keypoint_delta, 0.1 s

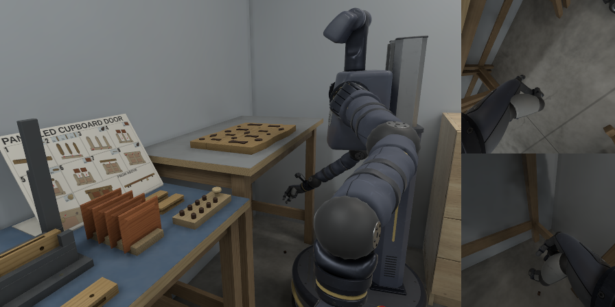R 294 761 1612, -61 79 -11, -19 -1 98, 18, tips 15 24 125, 15 70 126, 7 43 74, -10 40 66, -22 39 59. L 143 401 264, 39 77 -51, 66 -62 -42, 8, tips 35 -75 98, 21 -42 64, 4 -154 102, -10 -37 59, -22 -37 54. Base. Camera 1133, -1 27 96, 100 5 0

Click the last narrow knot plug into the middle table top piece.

R500500500501501501501501501t500500500i500500500r500500500l500500500 L500500500497503502503497498t498497497i500501500m500500500r500500500l500500501 B500500500
